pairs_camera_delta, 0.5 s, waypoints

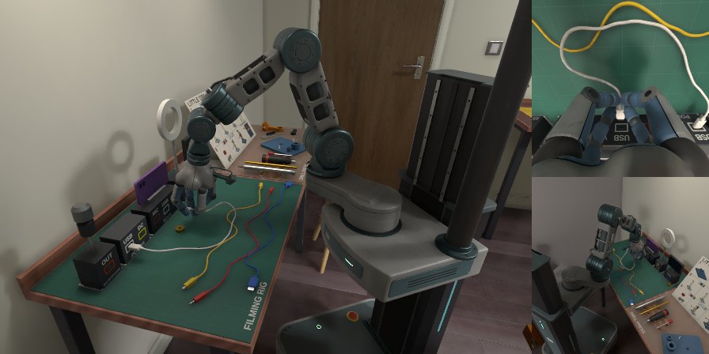R -206 92 928, -18 85 50, -86 10 -50, 12, tips 0 -11 155, 12 0 155, 0 20 158, -21 0 159. Base. Camera 1361, 0 -89 -46

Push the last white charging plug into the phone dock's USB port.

position x=-21 y=+4 z=+8 rotation rx=+0.0 ry=-0.4 rz=-0.2 grip=-12 thumb thumb_x=+0 thumb_y=+10 thumb_z=-6 index index_x=-19 index_y=+0 index_z=-11 middle middle_x=+0 middle_y=-25 middle_z=-14 ring ring_x=+28 ring_y=+0 ring_z=-16
